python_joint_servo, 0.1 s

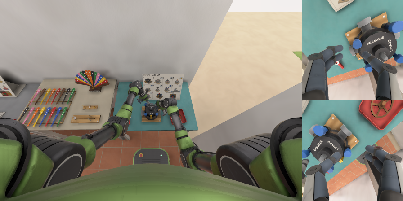R joints -14 -2 98 24 -66 139, 479 -82 965, -3 -3 -100, -63 -78 4, 60, tips 0 -39 145, 12 39 147, -12 38 147. L joints -11 24 62 35 -98 71, 569 67 952, 3 3 -100, -51 -86 -5, 46, tips 0 32 145, 12 -31 146, -12 -31 146. Torso joints 830. Base. Head 0 60. Camera 102 -1 1819, 50 0 -87, 0 -100 0
right.servo_j([-0.246, -0.035, 1.704, 0.418, -1.148, 2.428])
right.gripper.move(0.060)
right.move_thumb(0.000, -0.039, 0.145)
right.move_index(0.012, 0.039, 0.147)
right.move_middle(-0.012, 0.038, 0.147)
left.servo_j([-0.192, 0.416, 1.075, 0.617, -1.704, 1.235])
left.gripper.move(0.046)
left.move_thumb(0.000, 0.032, 0.145)
left.move_index(0.012, -0.031, 0.146)
left.move_middle(-0.012, -0.031, 0.146)
torso.move(0.830)
base.move(0.000, 0.000, 0.000)
head.move(-0.001, 1.048)

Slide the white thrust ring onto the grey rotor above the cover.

right.servo_j([-0.010, -0.002, 1.691, 0.627, -1.420, 1.968])
right.move_thumb(0.000, -0.038, 0.145)
right.move_index(0.012, 0.039, 0.146)
right.move_middle(-0.012, 0.039, 0.147)
left.servo_j([-0.069, 0.236, 1.266, 0.648, -1.620, 1.307])
head.move(-0.004, 1.049)
